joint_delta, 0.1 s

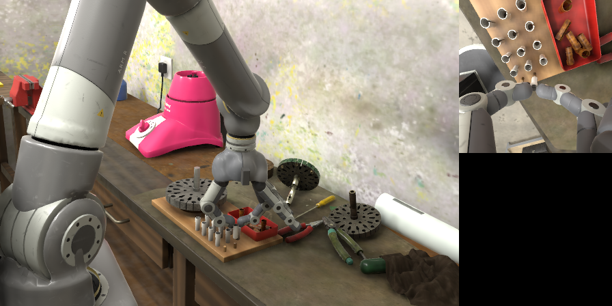R joints -34 19 -5 119 -11 49 30, 458 225 69, 1 0 -100, 97 -26 1, 5, tips 0 -17 158, 30 120 161, 0 11 160, -30 121 161. Torso joints 630. Camera -4 -672 611, 41 84 -35, 91 -42 5

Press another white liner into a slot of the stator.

R482502509441479571497495t500505498i500492506m500493497r500493506
